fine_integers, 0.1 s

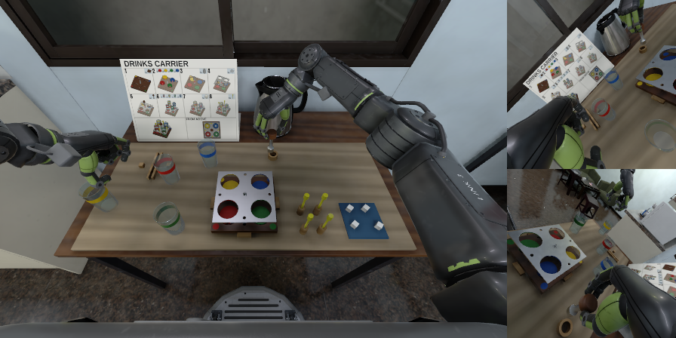R 582 -58 159, 0 0 -100, -31 95 1, 25, tips 15 27 124, 24 67 125, 6 67 125, -10 43 56, -22 42 51. L 385 316 215, 0 0 -100, -97 25 0, 27, tips 16 -18 107, 16 -76 108, 6 -43 74, -10 -40 66, -22 -39 59. Base. Head 0 52. Camera 98 2 586, 62 0 -78, 0 -100 0
58184,-5842,15886,4886,-31009,-76,2505,1497,2697,12417,2373,6685,12519,590,6717,12467,-998,4299,5599,-2172,4156,5122,38451,31641,21548,19161,-24854,-22,2725,1646,-1751,10661,1606,-7631,10778,620,-4321,7425,-1014,-4033,6605,-2171,-3881,5941,0,0,0,-9,8999

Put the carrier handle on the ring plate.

56181,-4854,16276,8553,-30189,-57,1001,1597,3689,12216,2328,6237,12411,588,6338,12360,-1029,4245,5615,-2109,4075,5186,38453,31625,21550,19158,-24856,-21,2738,1638,-1747,10653,1586,-7686,10771,621,-4372,7369,-1017,-4038,6595,-2072,-3865,5881,-1,9,3,-15,8996
